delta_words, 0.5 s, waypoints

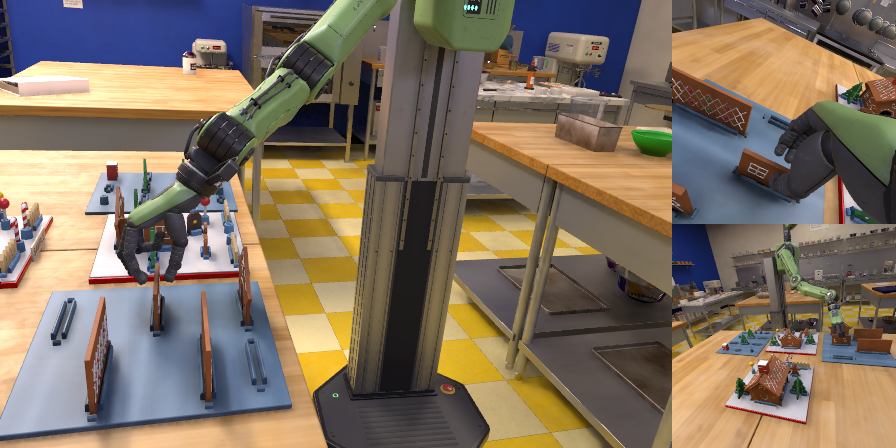R -237 391 748, 4 98 -21, -97 -1 -25, 22, tips 15 28 124, 24 65 125, 6 65 125, -10 41 66. Base. Camera 471, 3 36 93, 100 -8 0

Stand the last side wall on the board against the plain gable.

R down 17 tipnear 1 tipright 1 close 1t500500500i501500500m501501500r500500500 B500500500
